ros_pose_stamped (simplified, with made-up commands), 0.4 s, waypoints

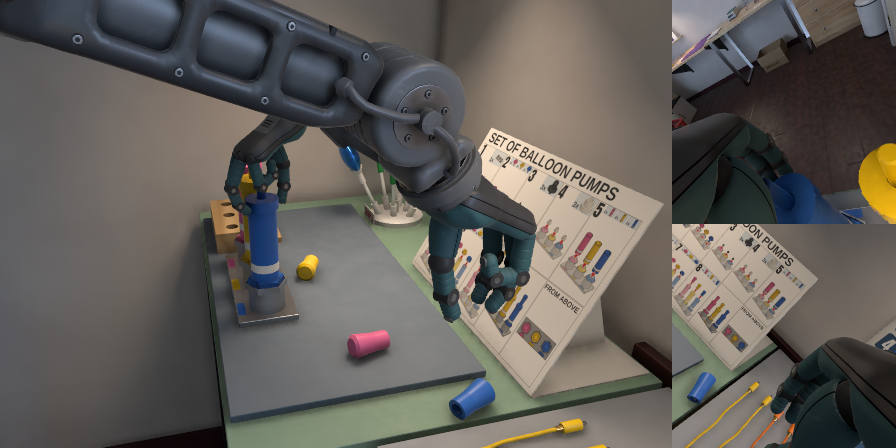R 524 -490 1011, -1 0 -100, 96 27 -1, 26, tips 15 26 125, 24 67 126, 6 68 125, -10 40 66. L 397 -65 972, 1 0 -100, 93 36 0, 51, tips 16 -12 125, 24 -78 125, 6 -79 125, -10 -42 56. Base. Camera 281 -913 1285, 25 89 -38, 96 -27 -1
right_pose: {position: {x: 0.5240, y: -0.4904, z: 1.0106}, orientation: {x: -0.605, y: -0.796, z: 0.001, w: 0.005}}
right_gripper: {position: 0.0263}
right_thumb: {thumb_x: 0.0148, thumb_y: 0.0263, thumb_z: 0.1245}
right_index: {index_x: 0.0240, index_y: 0.0674, index_z: 0.1256}
right_middle: {middle_x: 0.0063, middle_y: 0.0677, middle_z: 0.1254}
right_ring: {ring_x: -0.0100, ring_y: 0.0400, ring_z: 0.0660}
left_pose: {position: {x: 0.3970, y: -0.0647, z: 0.9720}, orientation: {x: 0.565, y: 0.825, z: 0.000, w: 0.004}}
left_gripper: {position: 0.0511}
left_thumb: {thumb_x: 0.0156, thumb_y: -0.0125, thumb_z: 0.1245}
left_index: {index_x: 0.0243, index_y: -0.0782, index_z: 0.1251}
left_middle: {middle_x: 0.0064, middle_y: -0.0790, middle_z: 0.1253}
left_ring: {ring_x: -0.0099, ring_y: -0.0422, ring_z: 0.0556}
base: {forward: 0.0000, left: 0.0000, turn_left: 0.000}

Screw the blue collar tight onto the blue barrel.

right_pose: {position: {x: 0.5239, y: -0.4898, z: 1.0099}, orientation: {x: -0.605, y: -0.796, z: 0.002, w: 0.003}}
right_gripper: {position: 0.0262}
right_thumb: {thumb_x: 0.0148, thumb_y: 0.0264, thumb_z: 0.1245}
right_index: {index_x: 0.0236, index_y: 0.0676, index_z: 0.1256}
right_middle: {middle_x: 0.0063, middle_y: 0.0681, middle_z: 0.1255}
right_ring: {ring_x: -0.0100, ring_y: 0.0400, ring_z: 0.0661}
left_pose: {position: {x: 0.3975, y: -0.0628, z: 0.9700}, orientation: {x: 0.160, y: 0.987, z: 0.001, w: 0.004}}
left_gripper: {position: 0.0597}
left_thumb: {thumb_x: 0.0156, thumb_y: -0.0095, thumb_z: 0.1245}
left_index: {index_x: 0.0243, index_y: -0.0837, index_z: 0.1251}
left_middle: {middle_x: 0.0065, middle_y: -0.0847, middle_z: 0.1253}
left_ring: {ring_x: -0.0098, ring_y: -0.0402, ring_z: 0.0649}
base: {forward: -0.0003, left: -0.0001, turn_left: 0.000}
